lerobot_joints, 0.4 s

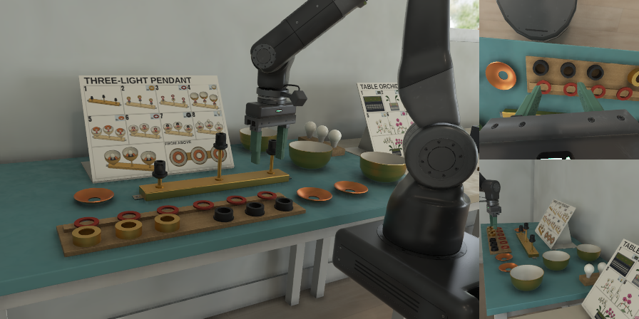R joints -44 19 112 0 49 34, 347 183 144, 0 -1 -100, -17 99 -1, 63. Torso joints 379. Base. Camera -441 705 416, 83 -47 -29, -48 -88 6
{"j1.pos": -43.8, "j2.pos": 19.4, "j3.pos": 111.6, "j4.pos": -0.4, "j5.pos": 49.3, "j6.pos": 34.4, "grip.pos": 57, "t1.pos": 378.7, "forward.pos": 0.0, "left.pos": 0.0, "turn_left.pos": 0.0}

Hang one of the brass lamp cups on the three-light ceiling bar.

{"j1.pos": -54.0, "j2.pos": 31.2, "j3.pos": 99.9, "j4.pos": 0.1, "j5.pos": 48.9, "j6.pos": 44.3, "grip.pos": 57, "t1.pos": 378.7, "forward.pos": -0.1, "left.pos": 0.0, "turn_left.pos": 0.0}
